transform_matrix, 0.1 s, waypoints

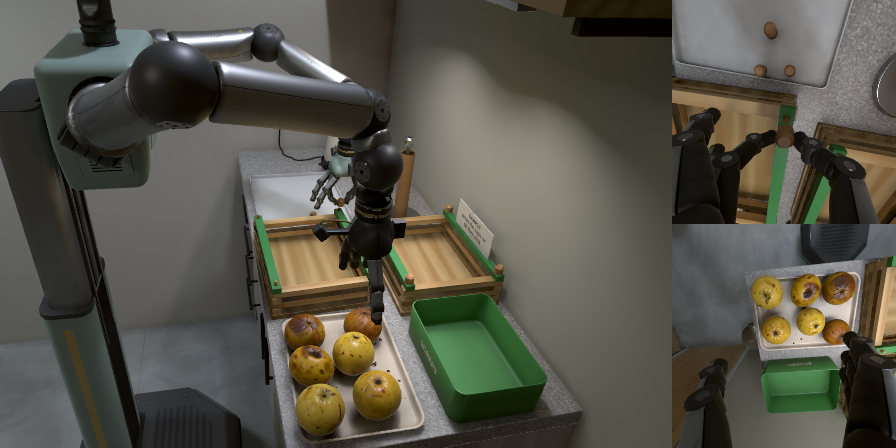R 505 -455 301, 0 0 -100, 0 100 0, 126, tips 0 -75 145, 23 74 147, 0 74 147, -23 74 147. L 604 140 139, -7 -1 -100, 99 10 -7, 15, tips 0 18 144, 23 -78 145, 0 -14 146, -23 -78 145. Base. Camera 278 -1125 863, 21 83 -53, 98 -21 5
right matrix: -1.000 0.000 -0.002 0.505 0.000 1.000 0.002 -0.455 0.002 0.002 -1.000 0.301; gripper: 0.126; thumb: 0.000 -0.075 0.145; index: 0.023 0.074 0.147; middle: 0.000 0.074 0.147; ring: -0.023 0.074 0.147
left matrix: -0.104 0.992 -0.071 0.604 0.995 0.104 -0.011 0.140 -0.004 -0.072 -0.997 0.139; gripper: 0.015; thumb: 0.000 0.018 0.144; index: 0.023 -0.078 0.145; middle: 0.000 -0.014 0.146; ring: -0.023 -0.078 0.145
base: 0.000 0.000 0.000

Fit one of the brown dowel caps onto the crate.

left matrix: -0.104 0.992 -0.071 0.602 0.995 0.103 -0.013 0.147 -0.006 -0.072 -0.997 0.134; gripper: 0.000; thumb: 0.000 -0.006 0.132; middle: 0.000 0.022 0.124
